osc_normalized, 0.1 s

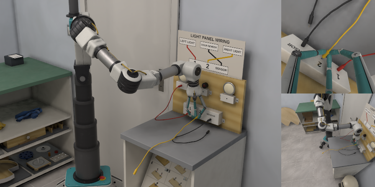R 625 -286 54, 15 13 -98, -75 66 -3, 7, tips 0 -13 198, 7 6 198, -3 6 197. Base. Camera 102 -2185 927, 10 93 -35, 99 -11 0

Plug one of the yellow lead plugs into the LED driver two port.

[-0.001, -0.002, 0.005, 0.008, -0.004, 0.011, 0.93, 0.000, 0.009, 0.000, -0.011, -0.004, -0.005, 0.000, 0.000, 0.000, 0.000, 0.000, 0.000]
